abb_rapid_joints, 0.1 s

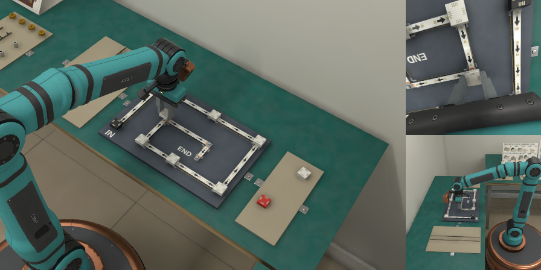R joints 17 -9 120 0 69 -3, 525 -145 47, 0 0 -100, 24 97 0, 29. Camera -392 -541 1179, 60 18 -78, 36 -93 7
MoveAbsJ [17.3,-8.6,119.8,-0.1,68.6,-3.3], vmax, fine, tool0;
g_MoveTo 29.2;

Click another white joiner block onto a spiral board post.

MoveAbsJ [17.3,-8.4,120.2,-0.1,68.2,-3.3], vmax, fine, tool0;
g_MoveTo 0.2;
